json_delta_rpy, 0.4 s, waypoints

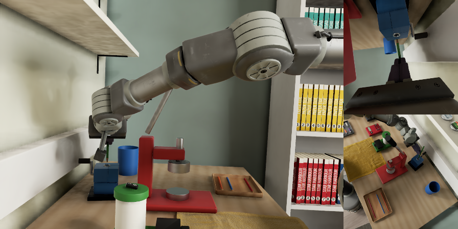R 739 217 174, 69 -56 -47, 63 78 0, 5. Camera 88 739 309, 62 -78 -7, -78 -62 4

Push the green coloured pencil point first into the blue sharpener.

{"arm": {"position": {"x": -0.4, "y": 0.1, "z": -3.1}, "grip": 0.00}}
